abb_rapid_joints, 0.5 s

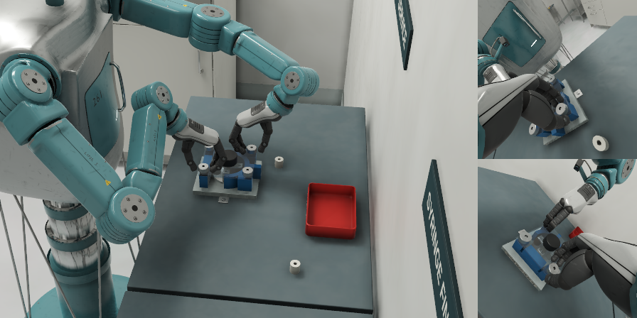R joints 51 24 -71 133 19 -105 71, 367 -42 73, 0 1 -100, 98 18 0, 28, tips 15 25 125, 24 69 126, 6 68 125. L joints 85 -3 -89 37 109 -108 -131, 472 45 71, 0 -1 -100, 99 11 0, 28, tips 15 -25 124, 24 -68 125, 7 -68 125. Torso joints 344. Base. Camera 600 -1296 1062, -9 79 -61, 99 12 0
T_ROB_R: MoveAbsJ [51.1,24.2,-71.3,133.2,18.6,-105.5,71.3], vmax, fine, tool0;
T_ROB_R: g_MoveTo 28.3;
T_ROB_R: Set_thumb [15.1,25.1,124.5];
T_ROB_R: Set_index [23.6,68.7,125.6];
T_ROB_R: Set_middle [5.9,68.1,125.0];
T_ROB_L: MoveAbsJ [84.7,-2.7,-88.6,37.1,109.4,-107.9,-131.2], vmax, fine, tool0;
T_ROB_L: g_MoveTo 28.3;
T_ROB_L: Set_thumb [14.6,-25.1,124.5];
T_ROB_L: Set_index [23.7,-68.3,125.5];
T_ROB_L: Set_middle [6.6,-68.4,125.0];
Set_torso [343.8];
Set_base [0.0,0.0,0.0];

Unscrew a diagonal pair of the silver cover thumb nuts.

T_ROB_R: MoveAbsJ [51.2,24.1,-71.5,133.1,18.3,-105.7,71.3], vmax, fine, tool0;
T_ROB_R: g_MoveTo 16.3;
T_ROB_R: Set_thumb [15.1,31.1,124.5];
T_ROB_R: Set_index [23.6,62.7,125.6];
T_ROB_R: Set_middle [6.9,59.1,125.0];
T_ROB_L: MoveAbsJ [84.7,-2.3,-88.6,37.7,109.2,-107.7,-130.6], vmax, fine, tool0;
T_ROB_L: g_MoveTo 17.0;
T_ROB_L: Set_thumb [14.7,-30.1,124.5];
T_ROB_L: Set_index [23.7,-63.3,125.5];
T_ROB_L: Set_middle [6.6,-58.4,125.0];
